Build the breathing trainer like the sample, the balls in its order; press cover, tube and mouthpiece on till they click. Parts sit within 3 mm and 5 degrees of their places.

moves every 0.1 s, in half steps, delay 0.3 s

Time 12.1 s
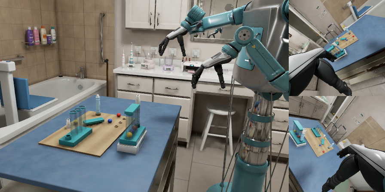C517 R536535556500600500400500500096t515488623i521606624m504606625e577502626 L566557483500600500600500500096t515512623i521394624m504394625e640553454

hold
B502501504
B507503513
B514506527
B520508540
B526511551
B530514560
B534516567
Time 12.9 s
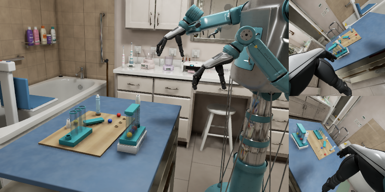C517 R532535547500600500400500494096t515488623i521606624m504606625e571502622 L565557476500600500600500506096t515512623i521394624m504394625e640553452

B536517572
B537517574
B536517573
B535516570
B532515565
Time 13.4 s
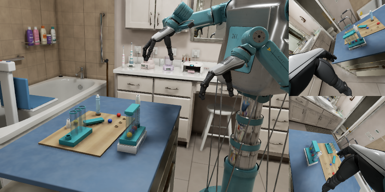C517 R515535508500600500405500470096t515488623i521606624m504606625e537502591 L565557447500600500595500530096t515512623i521394624m504394625e644553443

B529513558
B524511548
B518508537
B512505524
B505502511
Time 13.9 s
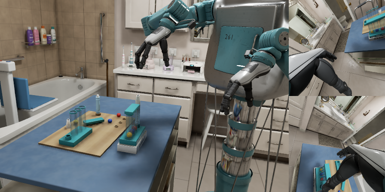C517 R509535465500600500415500447096t515488623i521606624m504606625e509502550 L573557418500600500585500553096t515512623i521394624m504394625e651553434

hold
hold
hold
hold
hold
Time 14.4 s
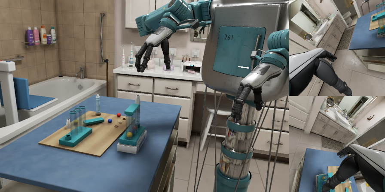C517 R510535455500600500419500442096t515488623i521606624m504606625e502502535 L576557412500600500581500558096t515512623i521394624m504394625e653553431

hold
Ri501500500m501500500
Ri502500500
Rm502500500
hold
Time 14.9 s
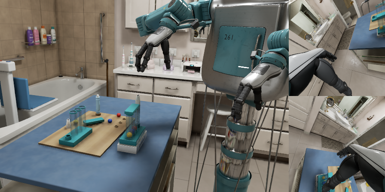C517 R510535455500600500419500442096t515488623i521606624m504606625e502502536 L576557412500600500581500558096t515512623i521394624m504394625e653553431

Ri501500500
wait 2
Rt500501500i500496501m500498500 L482500487
Rt500507501i500490501m500493500 L461500474
Rt500512501i500486501m500488500 L447500464
Rt500515501i500488500m500488500 L443500461
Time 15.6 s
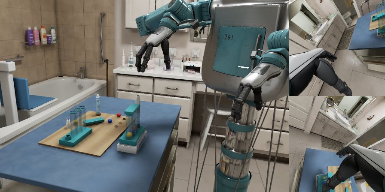C517 R510535455500600500419500442096t515488623i524605624m506606625e502502536 L576557412500600500581500558096t515512623i521394624m504394625e653553431

Rt500513500i500489500m500488500 L452498468
Rt500512500i500489500m500488500 L467498477
Rt500513500i500489500m500488500 L484500487
Rt500513500i500489500m500488500
Rt500510500i500495500m500489500
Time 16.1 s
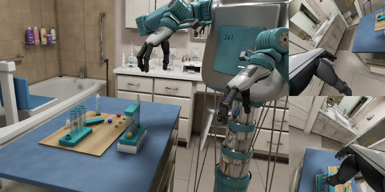C517 R510535455500600500419500442068t515505624i524587626m506590625e502502536 L563557403500600500581500558096t515512623i521394624m504394625e641551426

Rt500502500i500495500m500495500 L500500500
Rt500502500m500496500
R500504500t500502499i500496499m500498499e502510498 L500504500
R500514500t501513497i500493498m500493498e505534497 L500514500e500514500
R500528500t500502500i500499500m500499500e507556495 L500526500e498528500
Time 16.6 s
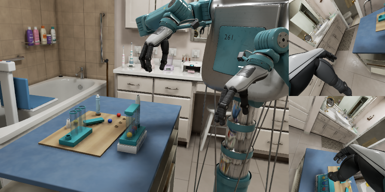C517 R510535455500600500419500442041t515518624i524575626m506575625e502502536 L562557402500600500581500558096t515512623i521394624m504394625e640551425

R500540500t500507499i500497500m500496500e507570493 L500538500e498540500
R500550500t499494501i500504501m500503501e507576493 L498548500e500546502
R500556498e509578493 L500556500e504548503
R500552500e507572493 L500552500e504546501
R500546500t500498501e503564492 L500546500e500544500
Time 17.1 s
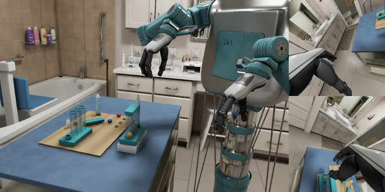C517 R510542455500600500419500442029t516526623i524570625m506570625e504512535 L562564402500600500581500558096t515512623i521394624m504394625e640556425

R500542500e503560492 L500542500e498544500
R500542500e501560492 L500544500e498544500
R500542500e501560492 L500544500e496544497
R500542500e501560490 L500542500e496544497
R500542500e501560490 L500540500e494544497
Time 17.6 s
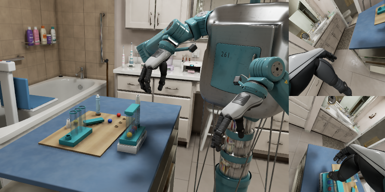C517 R510555454500600500419500442038t515520624i524573625m506573625e505531534 L562577402500600500581500558096t515512623i521394624m504394625e640569425

R500542500e501560490 L500542500e496544497
R500544500e503564490 L500544500e498544498
R500542500e504564488 L500542500e496544497
R500540500e504564486 L502540500e496546497
R500534500e505564483 L500534500e490546497
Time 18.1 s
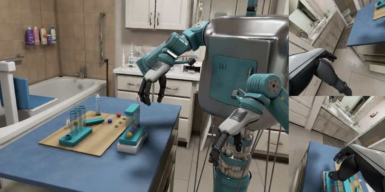C517 R510567454500600500418500442038t515521625i524573625m506573625e505547531 L562588402500600500581500558096t515512623i521394624m504394625e640581425

R500524500e507554481 L500524500e489538494
R500510500e508534485 Le492520497
Re509514493
R502500500
hold
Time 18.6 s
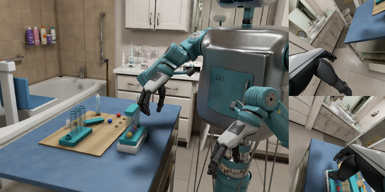C517 R509575455500600500418500442038t515521625i524573625m506573625e507564528 L562597402500600500581500558096t515512623i521394624m504394625e638593424

hold
R482492513500514500500e478476509
R462480527500528500500e454442523
R439474541500534500500e450432539
R425474551500534500500e460440551
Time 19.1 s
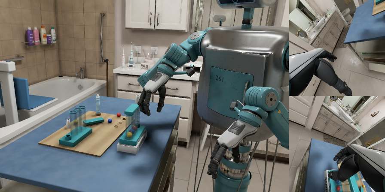C517 R510575455500600500418500443038t515521625i524573625m506573625e508566527 L562597402500600500581500558096t515512623i521394624m504394625e638593424

R416482558500534500500e464442563
R412490561500532500500e469438570
R410500563500532500500e477438573
R410506563500534500500e484442568
R410512563500534500500e494464556
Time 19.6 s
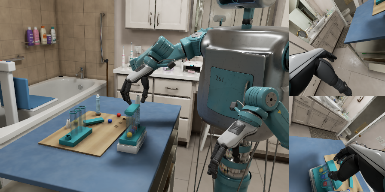C517 R491569467500600500404500470038t515521625i524573625m506573625e497550538 L562597402500600500581500558096t515512623i521394624m504394625e638593424

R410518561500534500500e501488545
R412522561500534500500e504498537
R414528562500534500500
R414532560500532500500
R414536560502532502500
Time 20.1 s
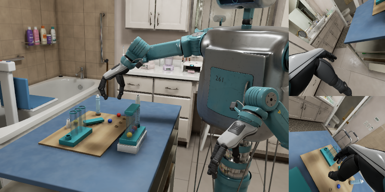C517 R467572483500600500400500501038t515521625i524573625m506573625e493539554 L562597402500600500581500558096t515512623i521394624m504394625e638593424

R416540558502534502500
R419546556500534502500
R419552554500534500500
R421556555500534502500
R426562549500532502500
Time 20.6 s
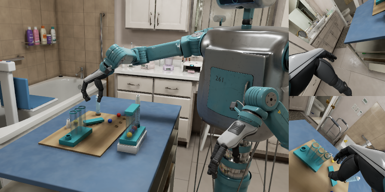C517 R444581499500600500405500532038t515521625i524573625m506573625e494541559 L562597402500600500581500558096t515512623i521394624m504394625e638593424

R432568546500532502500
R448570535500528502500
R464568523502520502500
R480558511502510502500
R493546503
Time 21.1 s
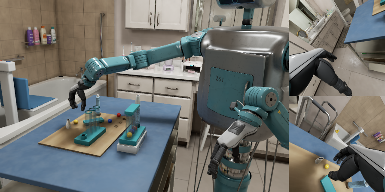C517 R424598513501600500419501559038t515521625i524573625m506573625e495545553 L562597402500600500581500558096t515512623i521394624m504394625e638593424

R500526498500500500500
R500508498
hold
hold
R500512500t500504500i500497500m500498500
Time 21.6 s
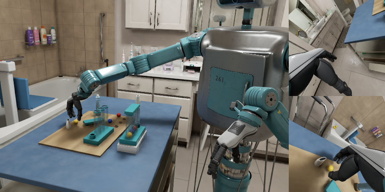C517 R420609515500600500423500564038t515521625i524573625m506573625e496549546 L562597402500600500581500558096t515512623i521394624m504394625e638593424

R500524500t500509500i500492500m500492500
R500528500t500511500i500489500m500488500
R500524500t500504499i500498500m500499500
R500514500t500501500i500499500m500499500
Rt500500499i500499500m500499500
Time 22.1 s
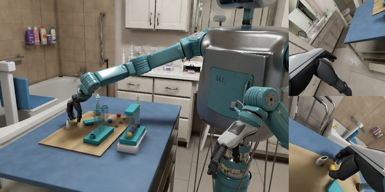C517 R420612515500600500423500564028t515526625i524568625m506569625e496550545 L562597402500600500581500558096t515512623i521394624m504394625e638593424

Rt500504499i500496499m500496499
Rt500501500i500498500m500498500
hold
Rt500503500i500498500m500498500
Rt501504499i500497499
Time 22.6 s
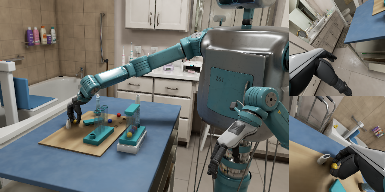C517 R420615515500600500423500564018t515531624i524563625m506564625e497551543 L562597402500600500581500558096t515512623i521394624m504394625e638593424

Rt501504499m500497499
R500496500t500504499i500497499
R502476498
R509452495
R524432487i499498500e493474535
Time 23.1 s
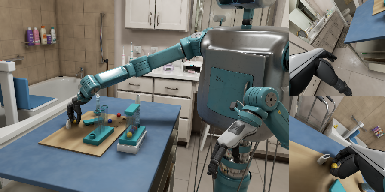C517 R420615515500600500423500564016t515531624i524562625m506563625e497551543 L562597402500600500581500558096t515512623i521394624m504394625e638593424

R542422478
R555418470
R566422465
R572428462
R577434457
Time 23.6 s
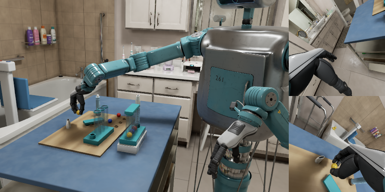C517 R427599512500600500423500564016t515531624i524562625m506563625e495547550 L562597402500600500581500558096t515512623i521394624m504394625e638593424

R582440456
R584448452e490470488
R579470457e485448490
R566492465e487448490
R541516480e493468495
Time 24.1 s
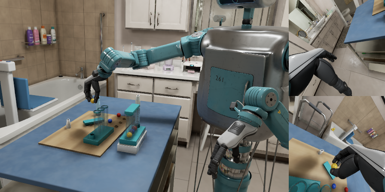C517 R447581501499600500423500564016t515531624i524562625m506563625e494544552 L562597402500600500581500558096t515512623i521394624m504394625e638593424

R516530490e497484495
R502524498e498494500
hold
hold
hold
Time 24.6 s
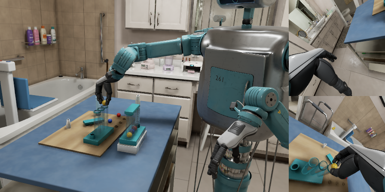C517 R459583495500600500423500564016t515531624i524562625m506563625e492535551 L562597402500600500581500558096t515512623i521394624m504394625e638593424

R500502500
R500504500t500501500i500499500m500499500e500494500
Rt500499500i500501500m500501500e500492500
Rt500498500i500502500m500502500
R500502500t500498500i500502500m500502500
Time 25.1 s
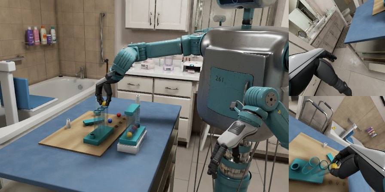C517 R459583495500600500423500564016t515531624i524562625m506563625e492534551 L562597402500600500581500558096t515512623i521394624m504394625e638593424

R500498500500502500500t500497500i500503500m500503500
R501480506500508500500t500494500i500507500m500506500e497484504
R501462520500514500500t500492500i500509500m500508500e495466507
R503472549500526500500e498458528
R506500578500534500500e503462547
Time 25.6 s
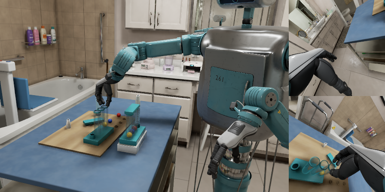C517 R459583495500600500424500565023t515528624i524565625m506566625e492533550 L562597402500600500581500558096t515512623i521394624m504394625e638593424

R507532588500538500500e506472552
R506556584500540500500e508492542
R504576567500540500500e506518525
R504590551500538500500e505534509
R503588531500538500500
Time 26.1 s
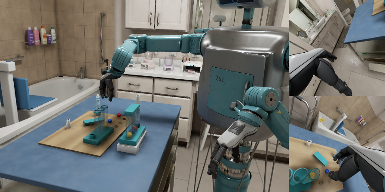C517 R460583512500600500444500583037t515521624i524573626m506573625e492525559 L562597402500600500581500558096t515512623i521394624m504394625e638593424

R502578516502536500500
R501562506500528500500
R500544502500520500500
R500522500500510500500
hold
